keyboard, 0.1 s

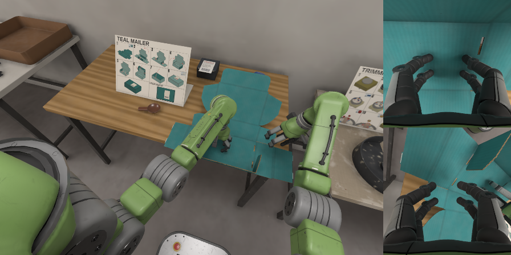R 345 626 402, -23 96 13, -95 -19 -24, 40, tips 19 -28 147, 18 28 147, -18 28 147, -18 -28 147. L 111 713 434, 1 100 0, -95 0 31, 55, tips 18 36 147, 18 -35 146, -18 -36 147, -18 36 146. Base. Camera 1510, 0 80 60, 100 0 0

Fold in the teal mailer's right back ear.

R> d14 f8 w10 i3 q10 j1 x1 L> z12
